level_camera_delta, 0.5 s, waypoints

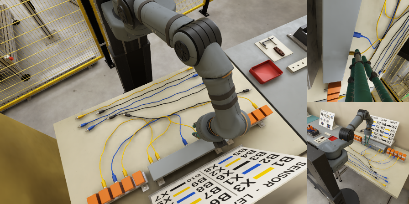R 167 735 227, -10 97 24, -99 -13 8, 25. Base. Camera 1683, -3 89 45, 100 4 0

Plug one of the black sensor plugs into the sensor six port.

R476465530500539500505 B500500500
